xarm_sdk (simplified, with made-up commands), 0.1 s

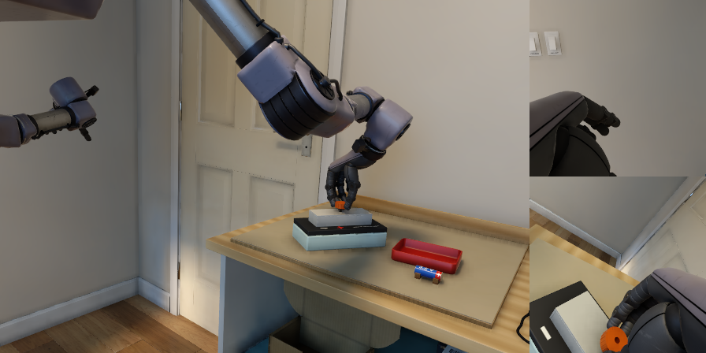R 476 -448 908, 0 -1 -100, 53 85 -1, 21, tips 14 29 124, 22 64 126, 5 66 125, -12 59 122, -31 59 110. L 517 407 1005, 61 15 -78, -8 -97 -24, 96, tips 15 12 123, 26 -105 124, 5 -106 125, -16 -106 122, -40 -102 103. Base. Camera -479 -624 1151, 91 36 -20, 37 -93 5
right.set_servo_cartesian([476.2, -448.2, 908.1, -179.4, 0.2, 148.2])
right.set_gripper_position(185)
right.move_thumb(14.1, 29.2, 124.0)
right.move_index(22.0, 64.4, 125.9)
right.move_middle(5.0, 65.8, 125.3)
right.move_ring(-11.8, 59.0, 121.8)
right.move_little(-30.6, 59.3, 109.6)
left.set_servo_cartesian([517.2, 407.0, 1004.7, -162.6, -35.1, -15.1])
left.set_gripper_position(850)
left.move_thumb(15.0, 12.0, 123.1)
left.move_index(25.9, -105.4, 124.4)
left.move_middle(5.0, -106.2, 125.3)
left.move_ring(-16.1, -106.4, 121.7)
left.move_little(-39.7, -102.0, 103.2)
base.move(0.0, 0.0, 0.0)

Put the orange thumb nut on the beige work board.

right.set_servo_cartesian([477.3, -448.4, 908.7, -179.8, -0.2, 179.0])
right.set_gripper_position(56)
right.move_thumb(16.5, 46.7, 118.6)
right.move_index(21.0, 53.0, 122.5)
right.move_middle(5.0, 60.3, 123.3)
right.move_ring(-11.4, 59.0, 121.8)
right.move_little(-30.7, 60.0, 109.6)
left.set_servo_cartesian([517.3, 407.1, 1004.7, -162.7, -35.1, -15.1])
